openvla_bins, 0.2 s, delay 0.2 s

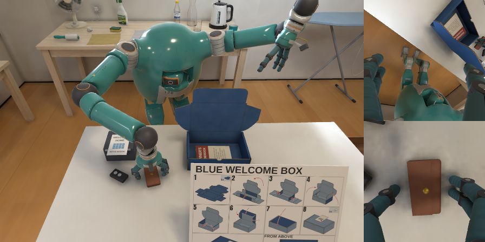R -119 205 868, -4 65 76, 96 -18 20, 80, tips 0 -49 145, 12 47 147, -12 48 146. L 348 -212 886, -31 78 55, -71 19 -68, 126, tips 0 75 146, 12 -74 146, -12 -74 146. Base. Camera 734, 1 -77 -64

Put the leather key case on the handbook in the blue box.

128 127 127 128 128 128 112 128 134 128 128 121 128 128 121 128 128 128 128 128 128 128 255 128 128 128 128 128 128 128 128 128 128 128 128
